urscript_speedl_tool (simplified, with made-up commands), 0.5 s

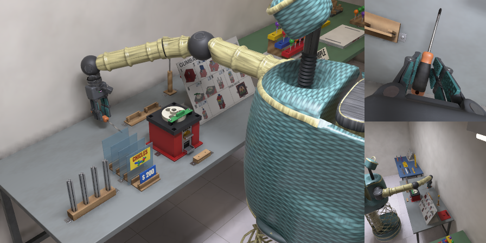R -359 1119 1748, 12 99 -11, -70 0 -72, 32. Base. Camera 1191, 0 55 83, 100 0 0

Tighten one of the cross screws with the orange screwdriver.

speedl(in_tool([0.031, 0.000, -0.230, 0.01, -0.55, 0.01]), a=5)
rq_move(204)
set_base([0.000, 0.000, 0.000])
